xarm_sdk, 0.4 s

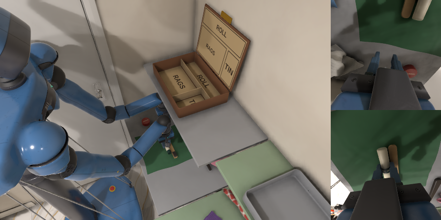R 513 40 27, 0 0 -100, 100 0 0, 23. L 567 197 51, 0 0 -100, -100 0 0, 35. Base. Camera 303 -669 1196, 20 63 -75, 93 -36 -5
right.set_servo_cartesian([513.3, 40.0, 27.3, 179.8, 0.0, 90.0])
right.set_gripper_position(211)
left.set_servo_cartesian([567.0, 197.3, 51.4, -179.9, 0.0, -89.8])
left.set_gripper_position(320)
base.move(0.0, 0.0, 0.0)

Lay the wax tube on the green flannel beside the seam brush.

right.set_servo_cartesian([514.5, 39.9, 23.8, 179.8, -0.1, 90.0])
right.set_gripper_position(190)
left.set_servo_cartesian([566.9, 197.1, 51.4, -179.9, 0.0, -89.8])
base.move(-0.1, 0.0, 0.0)
